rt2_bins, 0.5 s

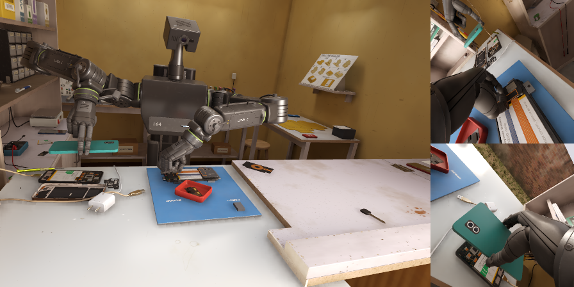R 518 -238 103, 2 -8 -100, 99 14 1, 72, tips 12 -2 105, 19 82 105, 5 82 106, -9 36 47, -19 35 43. L 496 -7 14, 0 0 -100, -21 98 0, 0, tips 14 -33 89, 16 -46 90, 5 -37 62, -8 -33 55, -18 -32 50. Base. Camera 1260 -37 375, -93 19 -31, 16 98 12

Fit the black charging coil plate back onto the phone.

0 128 128 128 128 128 128 75 128 128 128 128 128 128 128 128 128 128 128 128 128 128 128 113 195 146 127 128 172 143 126 145 130 126 112 130 128 128 128 128 128 128 128 128 128 128 128 128
